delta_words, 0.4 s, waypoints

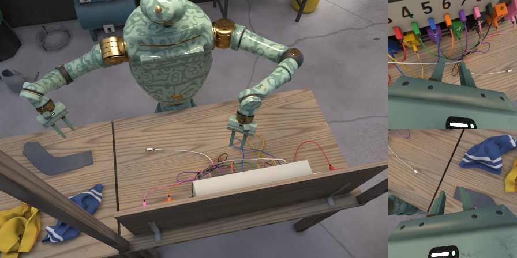R -544 1056 586, 38 86 -35, -69 1 -73, 34. L 165 1068 525, -17 86 -49, -94 0 34, 34. Base. Camera 1320, -1 87 49, 100 1 0

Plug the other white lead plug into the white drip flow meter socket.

R right 0 L left 137 down 26 away 33 tipnear 1 cw 20 tipleft 1 B500500500
